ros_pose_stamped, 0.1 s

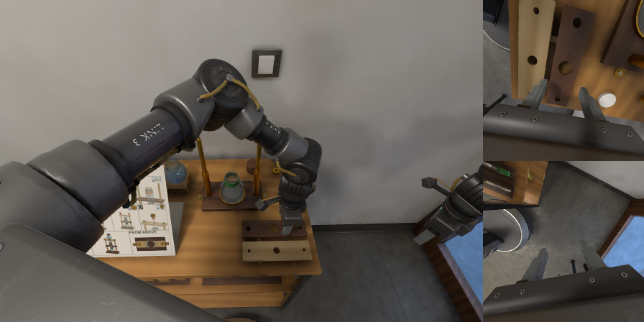R 562 -358 123, 0 0 -100, 84 -54 0, 62. L 479 22 74, 0 0 -100, 92 39 0, 62. Base. Head 21 49. Camera 122 28 746, 61 23 -76, 36 -93 0
right_pose: {position: {x: 0.5616, y: -0.3580, z: 0.1227}, orientation: {x: 0.878, y: 0.478, z: 0.001, w: 0.002}}
right_gripper: {position: 0.0622}
left_pose: {position: {x: 0.4794, y: 0.0222, z: 0.0744}, orientation: {x: 0.555, y: 0.832, z: 0.000, w: 0.001}}
left_gripper: {position: 0.0618}
base: {forward: 0.0000, left: 0.0000, turn_left: 0.000}
head: {pan: 0.368, tilt: 0.862}

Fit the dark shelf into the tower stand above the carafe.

right_pose: {position: {x: 0.5617, y: -0.3582, z: 0.1225}, orientation: {x: 0.878, y: 0.478, z: 0.001, w: 0.002}}
left_pose: {position: {x: 0.4781, y: 0.0204, z: 0.0483}, orientation: {x: 0.555, y: 0.832, z: 0.000, w: 0.000}}
base: {forward: -0.0001, left: 0.0000, turn_left: 0.000}
